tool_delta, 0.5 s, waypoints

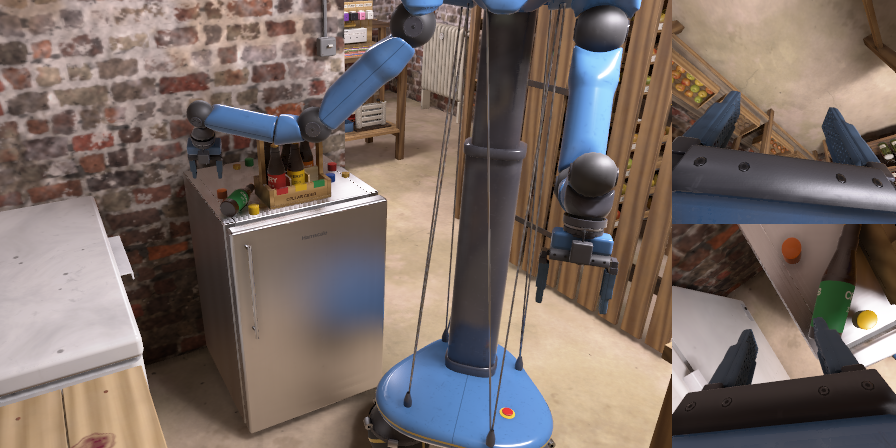R -399 636 1660, -9 92 38, 99 5 10, 65. L 407 576 861, -8 97 -21, 94 0 -35, 94. Base. Camera 1626, -1 44 90, 100 1 0

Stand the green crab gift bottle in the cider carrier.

R524586571485462539507 L500500500 B500500500
